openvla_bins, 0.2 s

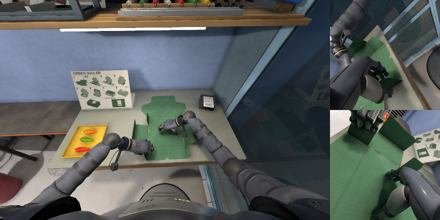R 25 161 768, -3 63 78, -99 -11 6, 96, tips 15 -13 122, 21 105 124, 5 105 124, -13 107 122, -28 101 104. L -115 251 636, 8 57 82, -99 10 3, 32, tips 15 -24 124, 21 -70 125, 4 -70 125, -12 -71 122, -27 -73 109. Base. Head 0 50. Camera 705, 0 -64 -76

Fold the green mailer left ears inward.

128 128 128 128 128 128 255 128 128 128 128 128 128 128 129 128 128 128 128 128 128 128 128 128 128 128 128 128 84 128 128 128 128 128 128 128 128 128 128 128 128 128 128 128 128 128 128 128 128
